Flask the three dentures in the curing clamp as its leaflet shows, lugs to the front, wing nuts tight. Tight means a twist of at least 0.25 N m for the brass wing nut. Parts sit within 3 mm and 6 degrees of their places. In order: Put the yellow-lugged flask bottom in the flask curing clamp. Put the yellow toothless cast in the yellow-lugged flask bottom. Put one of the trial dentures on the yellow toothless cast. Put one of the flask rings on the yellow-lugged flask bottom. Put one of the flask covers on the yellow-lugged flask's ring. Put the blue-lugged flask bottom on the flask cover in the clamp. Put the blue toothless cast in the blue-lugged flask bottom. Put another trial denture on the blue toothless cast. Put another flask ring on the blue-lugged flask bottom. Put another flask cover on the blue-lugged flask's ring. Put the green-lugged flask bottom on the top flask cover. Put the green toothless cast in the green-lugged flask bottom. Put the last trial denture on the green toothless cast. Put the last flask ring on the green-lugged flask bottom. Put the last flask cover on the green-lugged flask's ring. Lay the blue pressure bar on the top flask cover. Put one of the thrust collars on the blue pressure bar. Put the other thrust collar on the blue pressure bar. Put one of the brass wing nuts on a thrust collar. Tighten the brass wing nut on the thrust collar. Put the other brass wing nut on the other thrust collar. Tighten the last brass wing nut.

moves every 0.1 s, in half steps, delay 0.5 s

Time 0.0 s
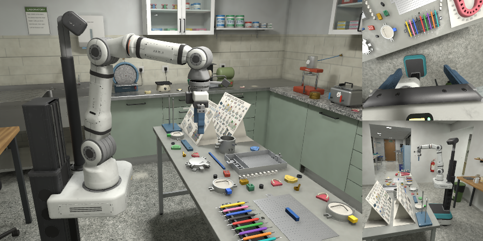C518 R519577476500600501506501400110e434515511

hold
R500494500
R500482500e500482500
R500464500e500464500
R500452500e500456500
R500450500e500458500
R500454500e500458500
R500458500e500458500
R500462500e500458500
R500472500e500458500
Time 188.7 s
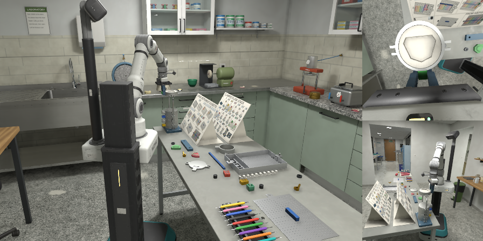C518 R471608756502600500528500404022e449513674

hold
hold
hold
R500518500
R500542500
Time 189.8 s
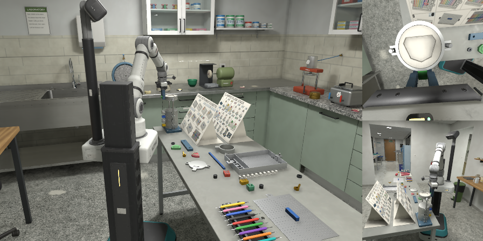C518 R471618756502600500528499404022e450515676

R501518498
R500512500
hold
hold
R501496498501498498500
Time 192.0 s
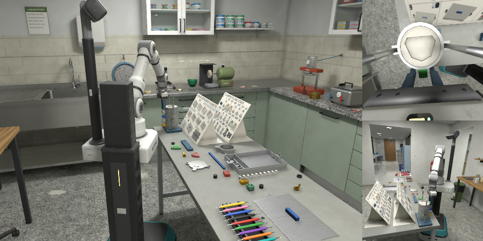C518 R471634756502600500529500404036e452521684

R522512399489466502537
R525518388488462504500
R527524380487460506500
R528532378487460506500
R529540381487460506500
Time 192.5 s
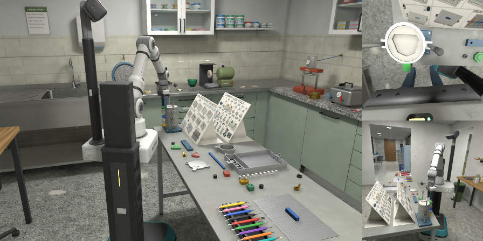C518 R474629743501600496543496410036e452515676

R529544383486458508500
R528548384486458508500
R529552387486460510500
R530556390488460510500
R531562392488460510500
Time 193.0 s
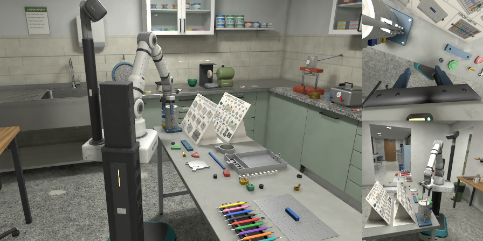C518 R481636712500599486572491431069e455509665

R530564396488462510500
R527564405488464510500
R524560419490468511500
R519546443493476508500
R513532466496486505500
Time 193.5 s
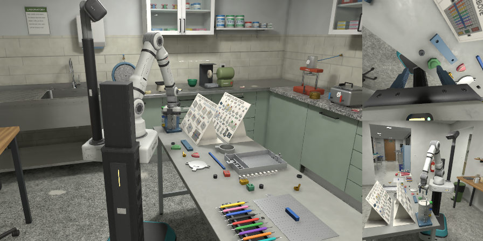C518 R490650682498597475593492464073e464510662

R506516485497494501500
hold
hold
hold
hold
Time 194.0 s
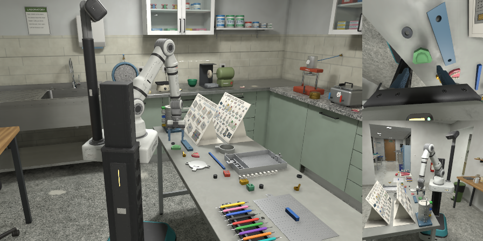C518 R496664661497594467600500492073e480518665

R498514499
R496530500
R497536501
R499530502
R500522500
R500514500
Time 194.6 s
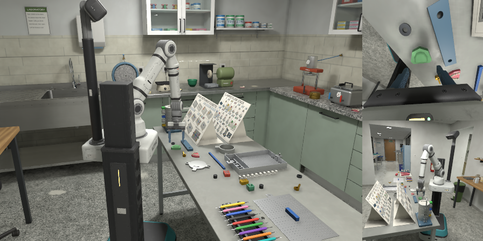C518 R496666660498594466600500493073e483520666

R500508500
hold
hold
R500500500500500500460
R500500500500500500460
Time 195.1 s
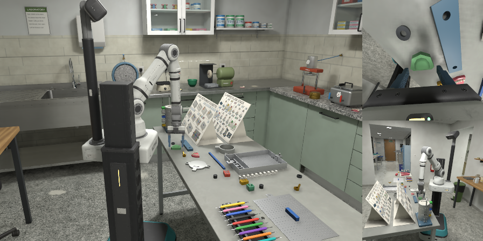C518 R496673660498594466600500493073e487526671

R500500500500500500460
R500498500500500500460
R500498500500500500490
R500500500500500500490
R500500500500500500490
